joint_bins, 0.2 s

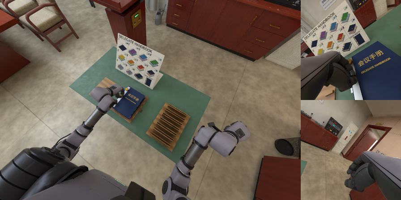R joints 0 -10 120 -44 -67 32, 478 -336 224, 31 -26 -91, 70 -59 41, 15, tips 15 31 125, 22 61 125, 5 62 125, -12 62 121, -31 63 110. L joints -13 28 118 20 -65 14, 422 373 88, 1 -1 -100, -100 0 -1, 7, tips 19 -37 123, 21 -57 124, 5 -61 125, -11 -40 63, -27 -37 56. Torso joints 519. Base. Camera 212 25 808, 35 17 -92, 43 -90 0

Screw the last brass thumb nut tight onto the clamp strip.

128 128 128 128 128 128 40 128 128 128 128 128 128 128 128 128 128 128 128 128 128 128 128 138 127 151 133 105 0 127 129 128 128 128 128 128 128 128 128 128 127 128 128 128 128 128 128 128
